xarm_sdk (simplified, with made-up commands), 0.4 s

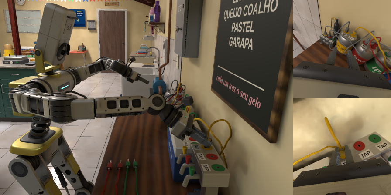R 751 -338 210, 84 -13 -52, -15 -99 0, 17. L 472 329 253, 77 42 -48, 49 -87 1, 32. Base. Camera 619 -1019 553, -10 95 -28, 99 11 2
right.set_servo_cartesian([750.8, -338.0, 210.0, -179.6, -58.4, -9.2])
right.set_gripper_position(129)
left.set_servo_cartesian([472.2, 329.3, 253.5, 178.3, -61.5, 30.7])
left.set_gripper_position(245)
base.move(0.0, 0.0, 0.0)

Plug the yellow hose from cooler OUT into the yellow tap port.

right.set_servo_cartesian([750.1, -339.9, 215.9, -179.8, -58.9, -9.1])
right.set_gripper_position(0)
left.set_servo_cartesian([474.2, 328.1, 253.6, 178.6, -61.5, 30.5])
base.move(0.0, -0.1, 0.0)
